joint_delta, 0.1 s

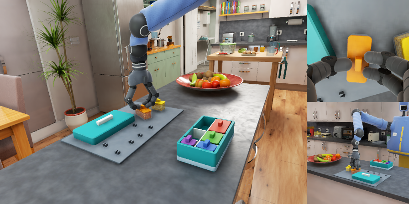R joints 111 6 -128 80 -58 26 -95, 878 40 52, 1 0 -100, -19 -98 0, 18, tips 0 -21 158, 15 20 160, -15 20 160. Torso joints 712. Base. Camera 212 581 387, 69 -64 -34, -69 -72 -6

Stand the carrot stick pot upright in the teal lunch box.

R500500500500500500500491t500505500i500495500m500495500 B500500500
